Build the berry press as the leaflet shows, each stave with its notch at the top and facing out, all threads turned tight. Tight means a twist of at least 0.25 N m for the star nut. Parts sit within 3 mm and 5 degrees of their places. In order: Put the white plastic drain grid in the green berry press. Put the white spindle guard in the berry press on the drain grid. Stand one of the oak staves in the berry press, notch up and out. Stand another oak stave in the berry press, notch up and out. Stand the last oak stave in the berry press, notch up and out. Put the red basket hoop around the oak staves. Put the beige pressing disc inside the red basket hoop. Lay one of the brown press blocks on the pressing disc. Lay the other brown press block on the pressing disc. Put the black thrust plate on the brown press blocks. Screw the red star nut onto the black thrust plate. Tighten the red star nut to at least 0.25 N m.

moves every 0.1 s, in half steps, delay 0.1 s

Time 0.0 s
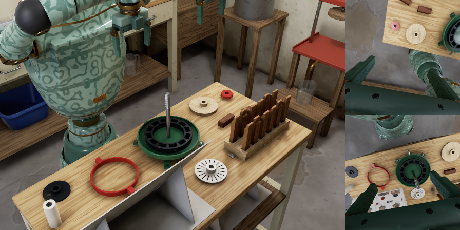C538 R464639514500600500573500568110e408591468 L533641577500600500427500432110e499588641

hold
B500503497
B499509488
R500500502 L500500502 B498518477
B497527466
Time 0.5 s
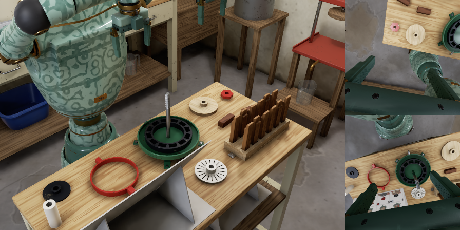C538 R464639514500600500574500567110e408591469 L534641576500600500425500433110e501588641

B496534457
B496539450
B496543446
B496544445
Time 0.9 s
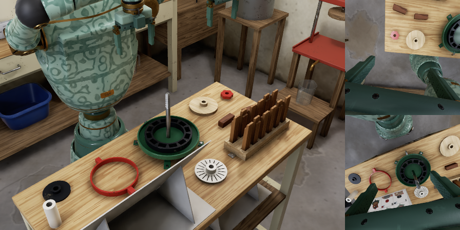C538 R467639517500600500582500557110e405591479 L544641569500600500417500444110e517588638

B496543447
B496539451
B497533458
B498526467
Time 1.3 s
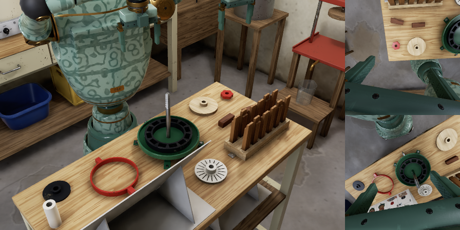C538 R470639520500600500590500544110e403591492 L555641560499600500410500456110e538588632

B498518478
B499509489
hold
hold
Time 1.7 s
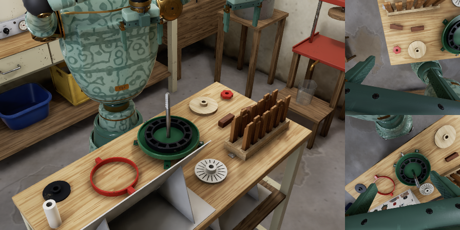C538 R472639521500600500592500539110e403591497 L558641556499600500408500462110e548588628

hold
hold
hold
hold
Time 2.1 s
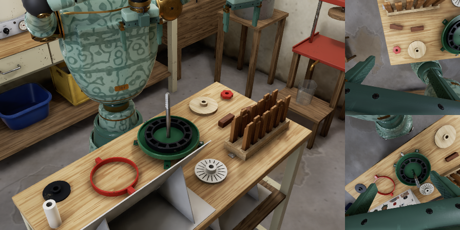C538 R471639521500600500592500539110e403591497 L558641556500600500408500461110e548588628

L503500503498502500500
L508504506495506503500
L513508509491508506500e509522520
L515510511489512507500e508526525
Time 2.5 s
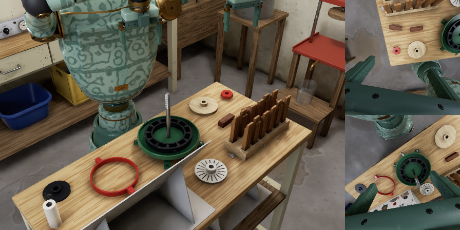C538 R471639521500600500592500539110e403591497 L559641557498600498407497464110e549590629

L516514513488516509500e513536528
L515520511484522510500e518550531
L516526506482526511500e522558530
L513530501480530511500e523566525
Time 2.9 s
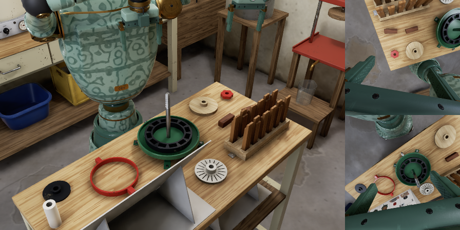C538 R471639521500600500592500539110e403591497 L562645559490599488403487477110e551598635

L509534494476536510500e525572518
L501540481473542509500e527580510
L492542469471548507500e531582492
L482542455470554505500e532584480
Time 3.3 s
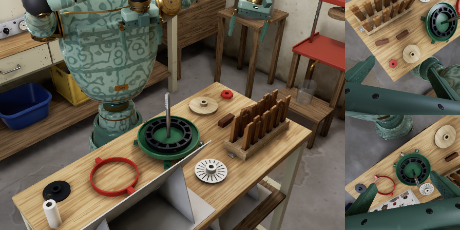C538 R471639521500600500592500539110e403591497 L564653556477594475403479508110e557613639

L473536441468560502500e532582465
L461528427467564498500e535576444
L452510409463566493500e532570424
L446490392460564487500e531556403
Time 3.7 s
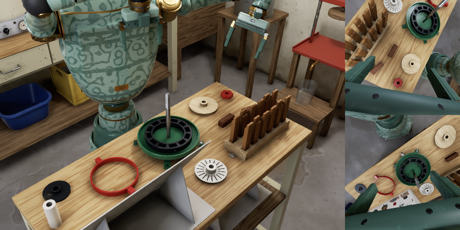C538 R471639521500600500592500539110e403591497 L557660543463587466417485554110e564631632

L437468380458564482500e524536383
L429458382460572473500e516508374
L428470405464586462500e506486383
L441490437468594454500e498474410
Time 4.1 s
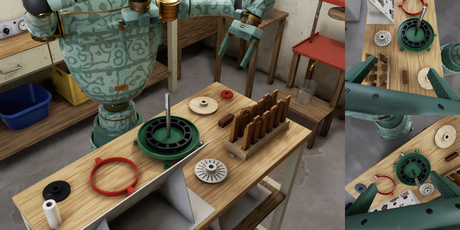C538 R471639521500600500592500539110e403591497 L544654519457583464456516588110e569639608

L458506465474596455500e494466434
L472512480481594457500e492468442
L480512485483590459500e490464451
L486510485488586462500e488458460
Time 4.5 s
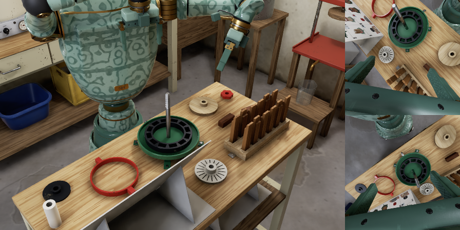C538 R471639521500600500592500539110e403591497 L536655511464591477530534589110e568632591

L491506490491582463500e486456462
Re502504500 L497504495494578467500e485460465
L501500496497572470500e486462468
Re500496502 L505496495499566471500e483458475
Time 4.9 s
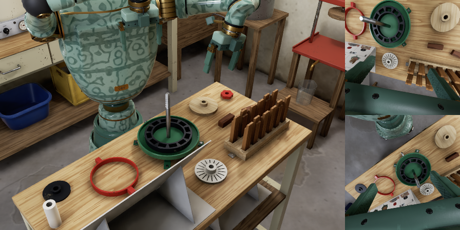C538 R471639521500600500592500539110e403591497 L535657509478597489581524553110e566624583

L506496499502558475500e485464481
L508494500503550479500e486468485
L510492499504542483500e486470487
L510492499504534484500e487472489
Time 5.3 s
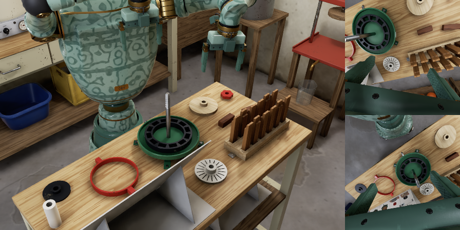C538 R471639521500600500592500539110e403591497 L536656508492600497599508515110e562616578

L506492500503526487500e490478494
L504494501502518491500e495490497
L502496501501510496500
hold
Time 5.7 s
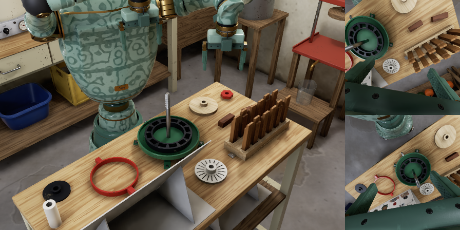C538 R471639521500600500592500539110e403591497 L538655508500600500600500498110e560612576

hold
L498500500500500500500
hold
R498500499500500500460 L500502498500500500460
R490506486498500499460 L497512488494500501460
R479516466493500498460 L494530475488500501460
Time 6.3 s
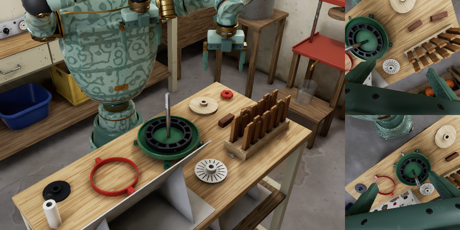C538 R471639520500600500592500539090e403591497 L538655508500600500600500497090e560612576

R464530439491498496482 L488554452477500500482
R450540416486498495500e465512482 L483576432469500502500e509554487
R443546403484498494500e422526468 L482590420463502501500
R440546400483498492500 L481594416461502502500
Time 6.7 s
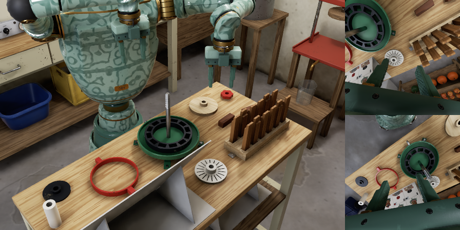C538 R463646506502600492592501540056e394593493 L535668496499599483600500497056e562620574

R439548398483498492500 L478594415459500502500
R439548396482498492500 L478594415457500503500
R439548398482498492500 L481594416457500503500
R439546398482498494500 L481592418459502502500
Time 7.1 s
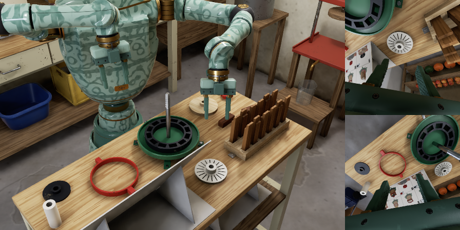C538 R451657484510598481591499541056e376601487 L531688478498590457600500496056e562635569

R439548398482498494500 L481588426461502502500
R441548395482498492500 L484580436463500501500
R441548397482498492500 L489562457471500501500
R439546398482498492500 L494546477480500501500
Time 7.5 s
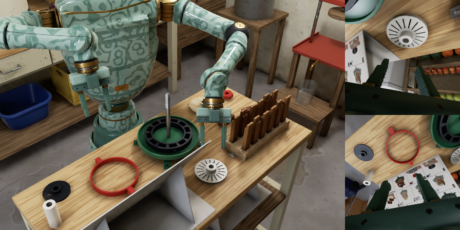C538 R439667462515594469590499543056e360609486 L528706464497576436600501495056e558651565

R439548398482498492500 L498538490486500501500
R439548398482498492500 L499536496492500500500
R441548395482498492500 L500522500
R441548395482498492500 L500508500
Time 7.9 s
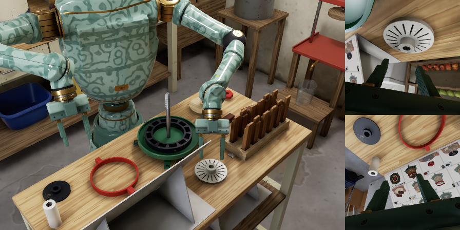C538 R426677440521589458590500545056e348619487 L527714462496571430600501495056e556658566

R439550398482498492500
R440550402483498492500
R446546410483498492500
R456540424485498491500
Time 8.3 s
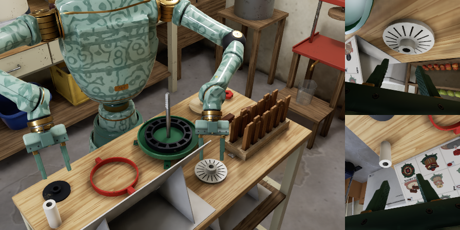C538 R414688419527582449589500546056e342629488 L527715462496571430600501495056e556659566

R473532451488500495500
R487528474491500496500
R498530490
R500532498
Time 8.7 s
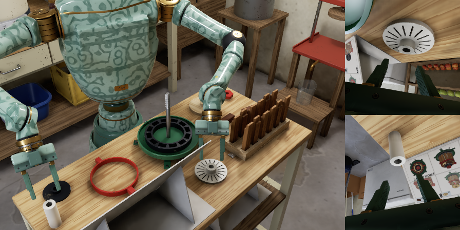C538 R409696410530577444588500547056e341635488 L527715461496571430600501495056e556659566

R500522500
R500508502
hold
hold
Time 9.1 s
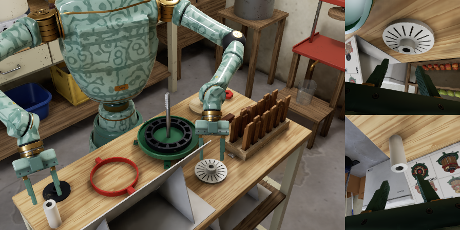C538 R409700410530577443588500547056e342637488 L527715461496571430600501495056e556659566

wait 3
R498496500
hold
hold
R500500502
hold
L500504502
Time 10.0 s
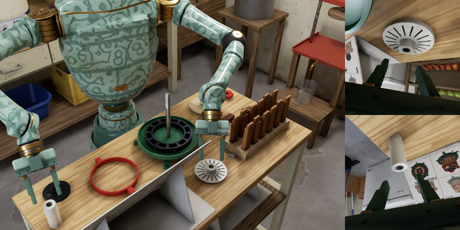C538 R409699410530577443588500547056e341637488 L527715461496571430600501495056e556659566

L501516504
L501530504
L501540504
L500540502498500500500
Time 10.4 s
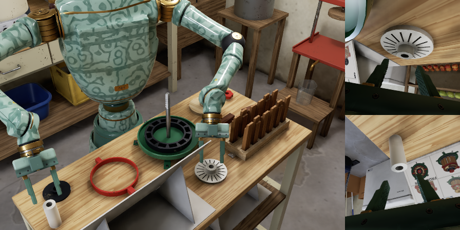C538 R409699410530577443588500547056e341637488 L528719462496571430600501495056e555661566

L500534502
L498522500
hold
L500502502
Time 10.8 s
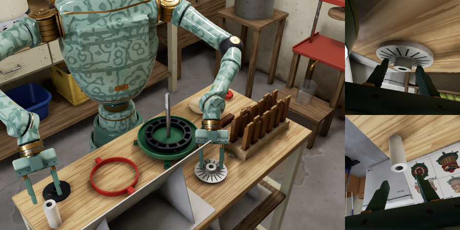C538 R409699410530577443588500547056e341637488 L528725462496570429600501495056e554664566

hold
L500500502500500500460
L500498500500500500460
L498498500500500500460
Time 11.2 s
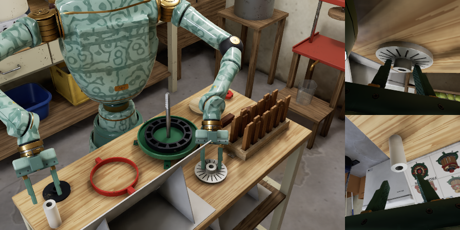C538 R409699410530577443588500547056e341637488 L528726462496570429600501495035e554665566

L500498500500500500490
L500498500500500500490
L500498502500500500490
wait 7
L498496500
hold
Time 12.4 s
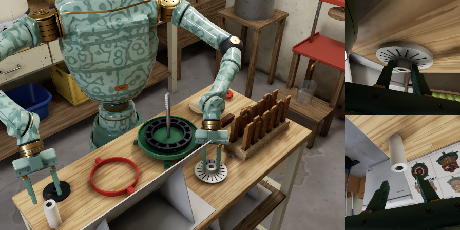C538 R409699410530577443588500547056e341637488 L528725462496571429600501495035e554665566

hold
hold
L500480502500498500500
L499458502500494500500
L493430504500480500500
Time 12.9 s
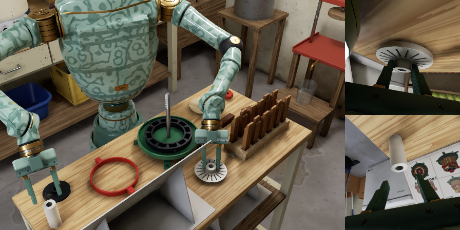C538 R409699410530577443588500547056e341637488 L528724462496571429600501496035e554664566

L484408508500466500500
L468396514500456500500
L453394520500452500500
L442396525500452500500e471466441
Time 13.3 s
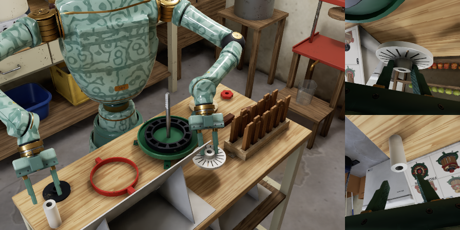C538 R409699410530577443588500547056e341637488 L525707464511571430599501517035e555660564

L435398527500452498500
L431402530500452498500
L427404531500452500500
L425408531502452500500e426420420
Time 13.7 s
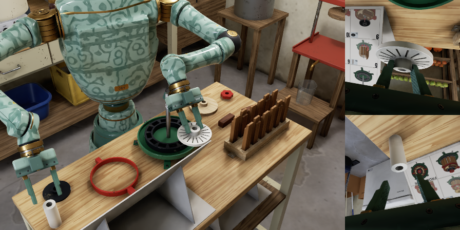C538 R409699410530577443588500547056e341637488 L512686469534570438587501549035e547652551

L423410532502454500500e419386425
L425414531501456498500
L432422532501460498500e413354464
L449440525500470500500e422372485
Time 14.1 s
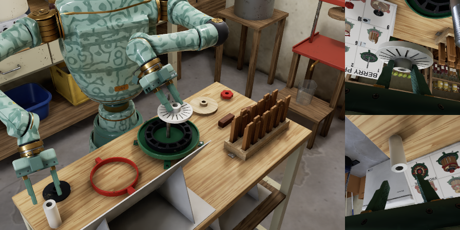C538 R409700410530577443588500547056e341638488 L497668476552571452567500574035e532632536

L466460519500480500500e445418495
L484480510500488502500
hold
L500498500500500500500
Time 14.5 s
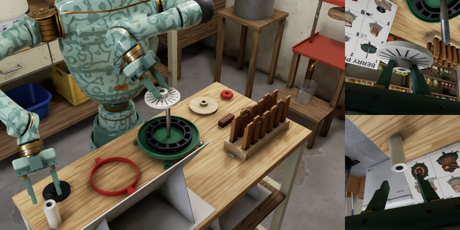C538 R409699410530577443588500547056e342637488 L489659479560570462554500584035e520613534

hold
L500498506
L503502522
L509504543
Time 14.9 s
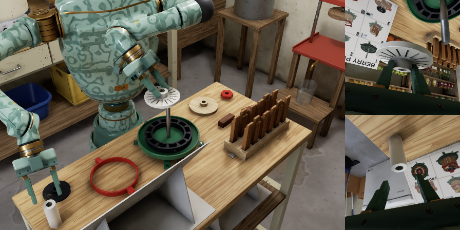C538 R409699410530577443588500547056e341637488 L489659479560571462554500584035e520613534

L514506573
L519510590
L515516577
L510520549
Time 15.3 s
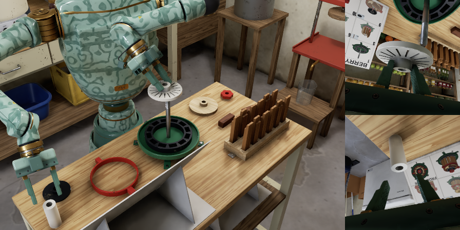C538 R409699410530577443588500547056e341637488 L492661493560570461554501584035e525607539

L503526522
L502530508
L501530504501500498500e499526488
L499530502e499526488
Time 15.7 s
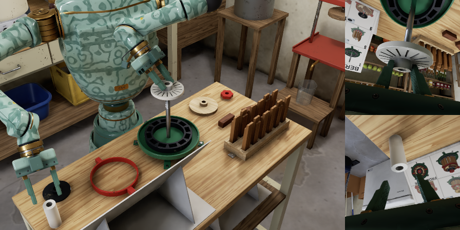C538 R409699410530577443588500547056e341637488 L493666499560571462554500584035e526607540

L498546500500500500500
L500562500
L500572502
L499576502
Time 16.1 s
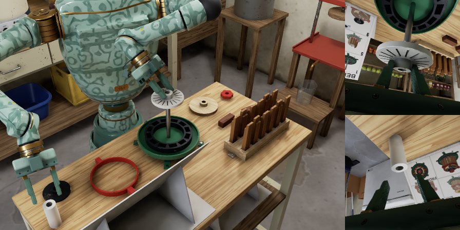C538 R409699410530577443588500547056e341637488 L493676499561570462553499585035e526614537

L499576502e498566484
L499578502
L500578502
L500576500
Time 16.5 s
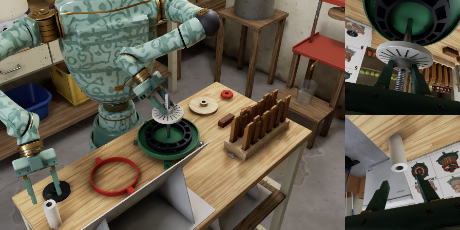C538 R409699410530577443588500547056e341637488 L493692499561570463553499585035e525627534

L500576502e500570498
L499574502
L499560502
L498542500
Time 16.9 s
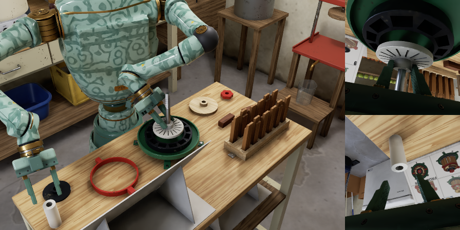C538 R409699410530577443588500547056e341637488 L493709499560570463553499585035e525641533

L499528502
L500522502
L500512502
hold
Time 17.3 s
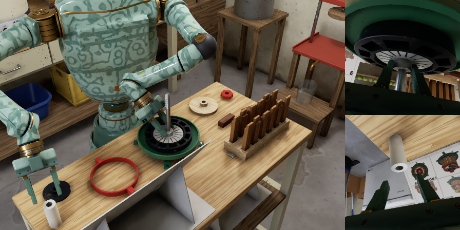C538 R409699410530577443588500547056e341637488 L493716499560570462554499584035e524647533

hold
R499512502
R497526503500500498500
R497540503
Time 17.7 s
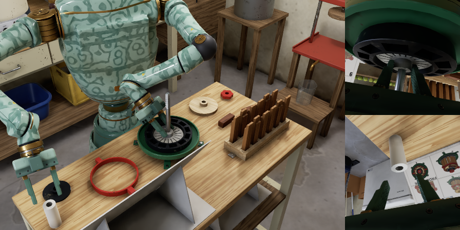C538 R409700410530577443588500547056e341638488 L493717499560571462554499584035e524647533

R496546501
R499544502
R500532502
R500516502
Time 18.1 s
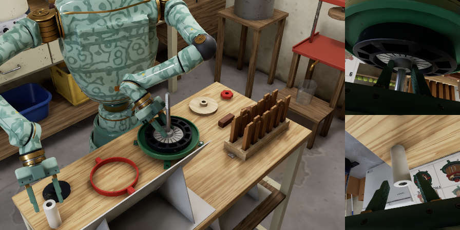C538 R409709410531577443588499547056e342642488 L493717499560571462554499584035e524647533

hold
hold
R500498500498500500460
R500498500498500500460
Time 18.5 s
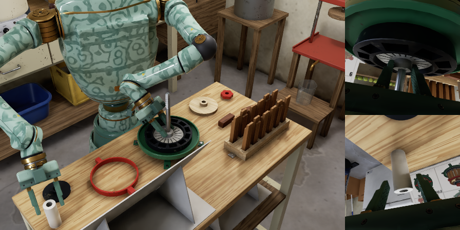C538 R409712410531576443588499547056e343643488 L493717499560570462554499584035e524647533

R500500500500500500460
R500500500500502500490
R500500502500500500490
R500500502500500500490
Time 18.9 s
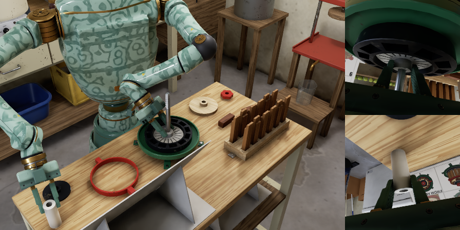C538 R409712410530576443589500546034e343643488 L493717499560570462554499584035e524647533

hold
hold
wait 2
R500482500 L500500500500500500517
R500466502500498500500
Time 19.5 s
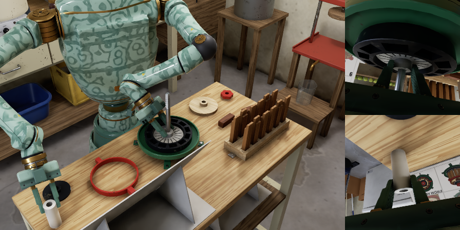C538 R409712410530576443589500546034e343643488 L493717499560571462554499584035e524647533

R508458508500496500500
R517462518500492500500 L497496503
R536456536500486500500 L488486509
R558448558500482500500 L477472516
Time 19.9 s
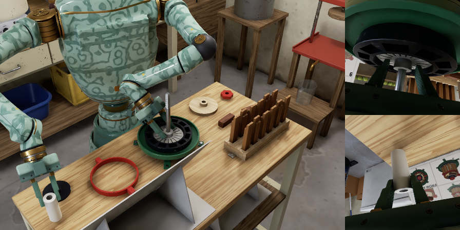C538 R410705412532576444587500549034e341640488 L492717499560571462554499584052e524647533

R572440575500480500500 L465458525500494502500
R580438581500478500500e507466496 L464448536504488507500
R583438582500476500500 L487442549507476513500
R586442586502476500500 L521444561511464518500
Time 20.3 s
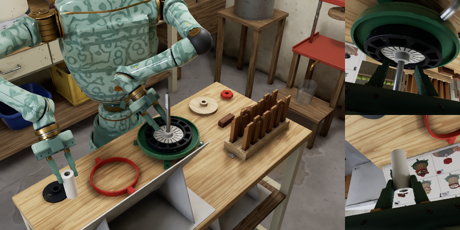C538 R424693426539576448580500561034e341634489 L486709504560572465550500586052e519638530

R587442585502476500500 L556450568510458522500e578446538
R587442585500476500500 L582456570508456525478
R586440586500476500500 L597462566506456525500
R584440588500478500500 L602464559506458525500
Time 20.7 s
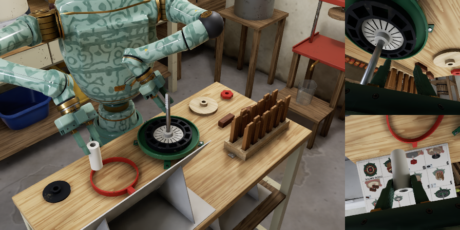C538 R441681443547576456568500573034e346628486 L496698517555582485526500597032e532626537

R584444586502478500500 L605464541504456526500e616494617
R584444586500476500500 L608464520501454527500e599506622
R584444586500476500500 L605462492499452527500e578508612
R582444587500478498500 L599462467497454528500
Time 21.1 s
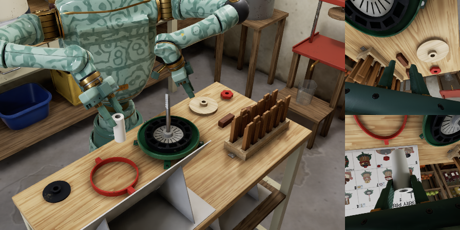C538 R458669462553577464555500583034e357621483 L517691526540592502494500600030e556624561

R581444585501478498500 L588462441494456524500
R581444585502478500500 L580466424493458522500
R578446581500478500500 L573468414491460521500
R573450576500480500500 L570472408488462519500
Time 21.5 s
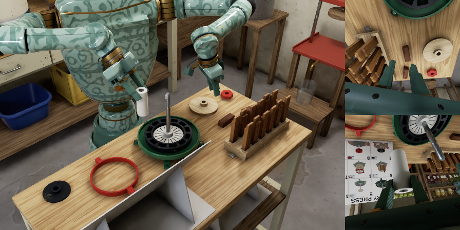C538 R476658480558577474541500591034e372613482 L536683515519598509463499593030e562626572

R554462559500484498500 L561478414488464517500
R535474539500488498500 L550486428487468516500
R515486519 L533502450488474509500
R506494507 L516520473491482506500
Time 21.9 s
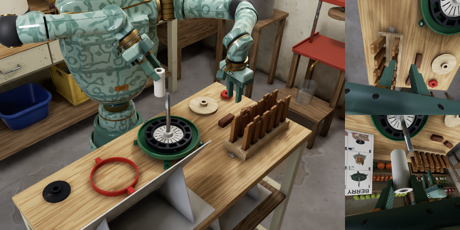C538 R488650493561577480530500595034e384608484 L549679498503600505440498580030e559627566

R500498502 L503532489495490503500
L499534496496494501500
L498522499
hold
